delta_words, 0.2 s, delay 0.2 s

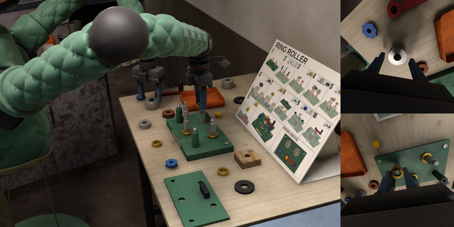R 57 604 1217, 0 100 0, 26 0 -96, 32. L -125 653 1400, -1 100 0, 87 1 -49, 66. Camera 700, -4 46 89, 100 8 0

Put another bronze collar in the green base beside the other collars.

R down 35 tipaway 0 close 10 L down 27 near 1 tipaway 0
